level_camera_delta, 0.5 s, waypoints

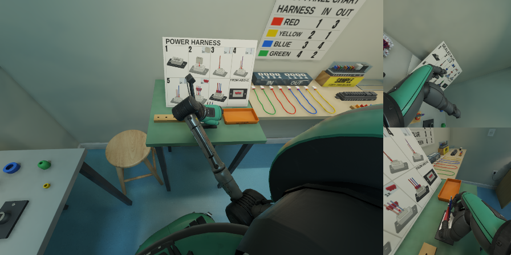R 95 441 435, -3 82 57, 100 -1 7, 19, tips 17 23 106, 17 68 108, 6 44 67, -10 41 59, -21 41 54. L -563 236 -197, -6 -13 99, 98 -20 3, 96, tips 15 12 123, 21 -106 124, 4 -106 125, -13 -107 122, -28 -104 102. Base. Head -29 45. Camera 499, 4 78 63, 100 -6 0

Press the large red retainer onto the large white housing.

R499507499500500500498t500501500i500498499m500500500r500500500l500500500 L500500500 B500500500
